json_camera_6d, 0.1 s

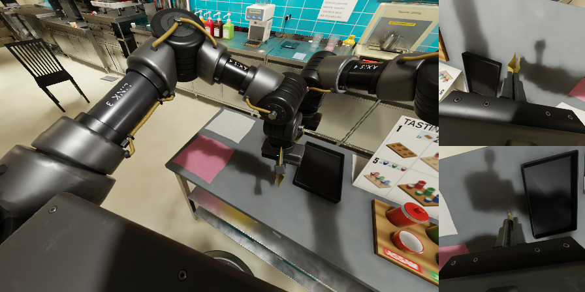R 315 -45 633, 16 57 81, 85 34 -41, 8. L 215 76 529, 29 62 73, -82 -23 52, 2. Base. Head 20 49. Camera 594, 0 -66 -75
{"right": {"position": [0.315, -0.045, 0.633], "rotation": [0.507, -0.747, 0.430, 0.847, 0.341, -0.407], "gripper": 0.008}, "left": {"position": [0.215, 0.076, 0.529], "rotation": [-0.486, 0.752, -0.444, -0.824, -0.226, 0.520], "gripper": 0.002}, "base": [0.000, 0.000, 0.000], "head": [0.349, 0.851]}

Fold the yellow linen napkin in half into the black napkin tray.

{"right": {"position": [0.346, -0.053, 0.637], "rotation": [0.498, -0.768, 0.402, 0.844, 0.322, -0.430], "gripper": 0.005}, "left": {"position": [0.247, 0.068, 0.533], "rotation": [-0.466, 0.773, -0.430, -0.810, -0.177, 0.559], "gripper": 0.000}, "base": [0.000, 0.000, 0.000], "head": [0.349, 0.851]}
